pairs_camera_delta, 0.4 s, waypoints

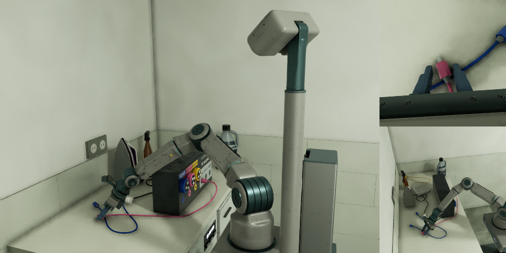R -387 389 1504, -61 77 19, 6 -19 98, 36. Base. Camera 698, -2 -98 -20

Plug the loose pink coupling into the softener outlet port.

position x=-1 y=+8 z=+2 rotation rx=+0.4 ry=+0.1 rz=-0.2 grip=-32 | base forward=+0 left=+0 turn_left=-0.1
